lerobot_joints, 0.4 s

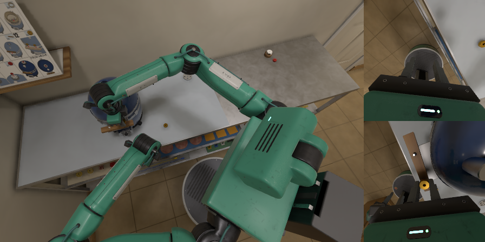R joints 101 7 -88 76 -80 95 -152, 615 63 235, 0 1 -100, 66 -75 -1, 23. L joints 98 37 -99 127 -88 83 -85, 427 110 119, 1 1 -100, 10 -99 -1, 46. Torso joints 579. Base. Camera 209 183 940, 23 -34 -91, -84 -54 -1
{"right_j1.pos": 100.9, "right_j2.pos": 6.8, "right_j3.pos": -88.0, "right_j4.pos": 75.5, "right_j5.pos": -80.4, "right_j6.pos": 95.3, "right_j7.pos": -151.8, "right_grip.pos": 21, "left_j1.pos": 98.3, "left_j2.pos": 36.9, "left_j3.pos": -98.8, "left_j4.pos": 127.3, "left_j5.pos": -87.5, "left_j6.pos": 83.3, "left_j7.pos": -84.6, "left_grip.pos": 42, "t1.pos": 578.5, "forward.pos": 0.0, "left.pos": 0.0, "turn_left.pos": 0.0}

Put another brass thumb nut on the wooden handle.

{"right_j1.pos": 101.4, "right_j2.pos": 6.8, "right_j3.pos": -89.5, "right_j4.pos": 75.6, "right_j5.pos": -79.1, "right_j6.pos": 94.1, "right_j7.pos": -113.8, "right_grip.pos": 0, "left_j1.pos": 98.3, "left_j2.pos": 36.9, "left_j3.pos": -98.8, "left_j4.pos": 127.3, "left_j5.pos": -87.5, "left_j6.pos": 83.4, "left_j7.pos": -84.5, "left_grip.pos": 42, "t1.pos": 578.5, "forward.pos": 0.0, "left.pos": 0.0, "turn_left.pos": 0.0}
